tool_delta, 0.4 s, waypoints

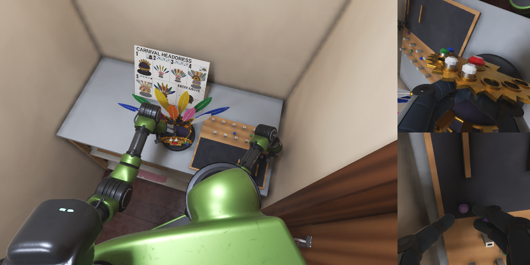R 343 1172 418, -9 100 2, -96 -9 28, 24, tips 0 -21 145, 12 20 146, -12 20 147. L -127 1067 482, 57 82 3, -81 57 -8, 0, tips 0 1 139, 12 0 144, -12 0 144. Base. Camera 2022, 0 91 42, 100 0 0

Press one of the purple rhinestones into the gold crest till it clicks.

R500500503500500500494t500504500i500496500m500496500 L500500500t500509503i500495502m500495502 B500500500
